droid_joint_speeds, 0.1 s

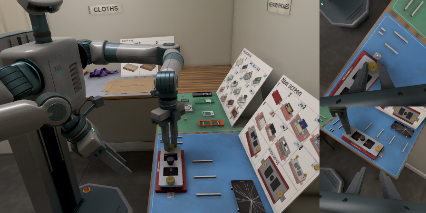R joints 120 84 -118 135 -95 57 14, 493 -337 132, 42 33 -85, 63 -78 0, 42. L joints 88 6 -91 90 -93 88 -128, 571 -81 42, 1 0 -100, 53 85 0, 27. Torso joints 637. Camera 770 -853 576, -26 87 -42, 96 26 -7

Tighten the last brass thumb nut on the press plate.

[0.00, 0.00, 0.00, 0.00, 0.00, 0.00, 0.00, 0.67, 0.00, 0.00, 0.00, -0.01, 0.00, 0.00, -0.08, 0.86, 0.000]
